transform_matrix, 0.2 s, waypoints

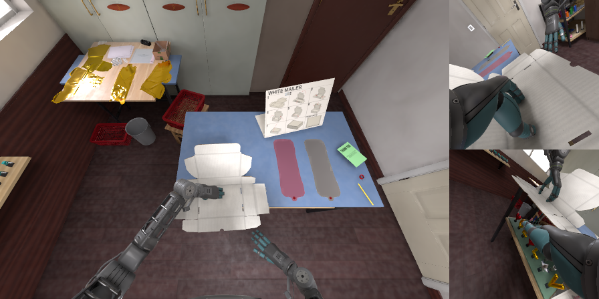R 92 -213 712, 5 5 -100, 71 70 7, 28, tips 55 104 74, 27 139 102, 5 153 102, -17 145 97. L 347 67 798, 1 1 -100, -5 100 1, 61, tips 15 -11 124, 17 -89 126, 4 -86 125, -13 -83 122. Base. Head 0 64. Camera 222 1 1639, 44 0 -90, 0 -100 0
right matrix: -0.698 0.715 0.050 0.092 0.716 0.696 0.052 -0.213 0.003 0.072 -0.997 0.712; gripper: 0.028; thumb: 0.055 0.104 0.074; index: 0.027 0.139 0.102; middle: 0.005 0.153 0.102; ring: -0.017 0.145 0.097
left matrix: -0.999 -0.048 0.012 0.347 -0.048 0.999 0.007 0.067 -0.013 0.006 -1.000 0.798; gripper: 0.061; thumb: 0.015 -0.011 0.124; index: 0.017 -0.089 0.126; middle: 0.004 -0.086 0.125; ring: -0.013 -0.083 0.122
base: 0.000 0.000 0.000
head: -0.001 1.115

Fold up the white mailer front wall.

right matrix: -0.728 0.686 0.022 0.100 0.686 0.727 0.023 -0.164 0.000 0.031 -1.000 0.713; gripper: 0.029; index: 0.026 0.144 0.097; middle: 0.005 0.153 0.103
left matrix: -0.998 -0.059 0.006 0.344 -0.058 0.996 0.062 0.069 -0.010 0.061 -0.998 0.781; gripper: 0.068; thumb: 0.014 -0.011 0.124; index: 0.017 -0.096 0.125; middle: 0.003 -0.090 0.127
head: -0.005 1.116
